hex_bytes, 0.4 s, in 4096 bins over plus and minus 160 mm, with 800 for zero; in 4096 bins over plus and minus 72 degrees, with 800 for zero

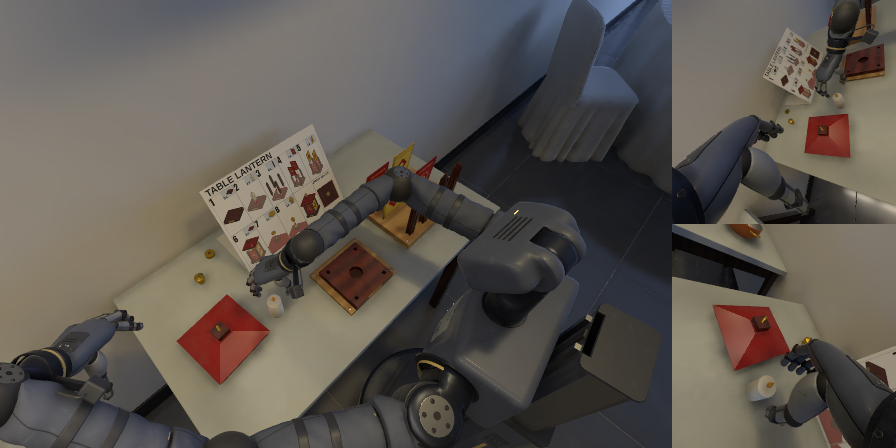R -170 869 440, 1 100 0, -100 1 1, 62, tips 15 8 124, 21 85 125, 4 85 125, -12 86 122, -27 88 109. L -382 651 202, 1 100 1, -6 1 -100, 96, tips 15 12 123, 21 -106 124, 4 -106 125, -13 -107 122, -28 -104 102. Base. Camera 1795, 0 79 61, 100 0 0

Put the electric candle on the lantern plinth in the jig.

81084383B8008008005B28008008008008008008008008008008008008008008007FC80B7FD800800800000800800800800800800800800800800800800800800800800800800
